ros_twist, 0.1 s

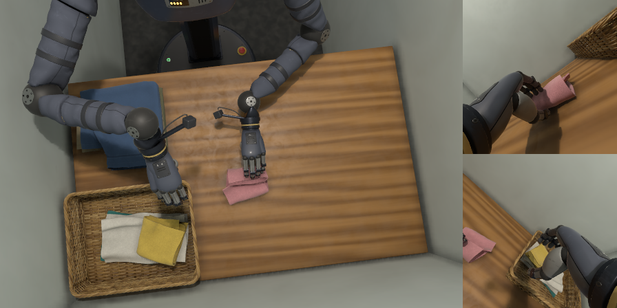R 591 -91 262, 20 4 -98, 96 18 20, 65, tips 15 7 124, 21 87 125, 4 87 125, -13 88 121, -28 90 109. L 564 112 40, 66 -4 -75, -75 4 -66, 42, tips 15 -18 125, 21 -75 126, 4 -75 125, -13 -76 122, -28 -77 109. Base. Camera 617 47 1169, -9 1 -100, 13 99 0

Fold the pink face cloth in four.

right_twist: {linear: {x: 0.000, y: 0.000, z: 0.000}, angular: {x: 0.00, y: 0.00, z: 0.00}}
right_gripper: {position: 0.065}
right_thumb: {thumb_x: 0.000, thumb_y: 0.000, thumb_z: 0.000}
right_index: {index_x: 0.000, index_y: 0.000, index_z: 0.000}
right_middle: {middle_x: 0.000, middle_y: 0.000, middle_z: 0.000}
right_ring: {ring_x: 0.000, ring_y: 0.000, ring_z: 0.000}
right_little: {little_x: 0.000, little_y: 0.000, little_z: 0.000}
left_twist: {linear: {x: -0.077, y: 0.001, z: 0.005}, angular: {x: 0.01, y: 0.05, z: 0.00}}
left_gripper: {position: 0.042}
left_thumb: {thumb_x: 0.000, thumb_y: 0.000, thumb_z: 0.000}
left_index: {index_x: 0.000, index_y: 0.000, index_z: 0.000}
left_middle: {middle_x: 0.000, middle_y: 0.000, middle_z: 0.000}
left_ring: {ring_x: 0.000, ring_y: 0.000, ring_z: 0.000}
left_little: {little_x: 0.000, little_y: 0.000, little_z: 0.000}
cmd_vel: {linear: {x: 0.000, y: 0.000}, angular: {z: 0.00}}
